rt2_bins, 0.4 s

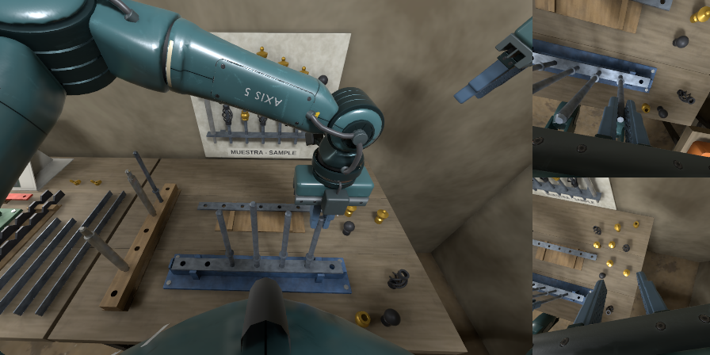R 491 -377 419, 38 18 -91, 42 -91 0, 44. L 342 -102 234, 0 0 -100, -3 -100 0, 11. Base. Head 0 43. Camera 112 0 564, 73 0 -69, 0 -100 0

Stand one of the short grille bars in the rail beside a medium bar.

0 128 128 128 128 128 128 153 128 128 121 128 128 128 254 128 128 128 128 128
